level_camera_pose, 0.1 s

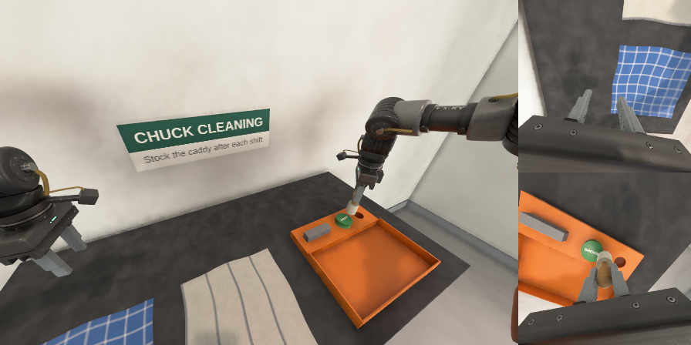R 344 399 469, 0 100 0, 41 0 91, 23. L -396 346 210, -1 100 0, 28 0 -96, 46. Base. Camera 543, 0 54 84, 100 0 0
R586600367500600500541500591023 L401586303499600500528500404046 B500500500

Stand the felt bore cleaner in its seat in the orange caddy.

R596602371500600500536500593000 L401586302499600500528500404046
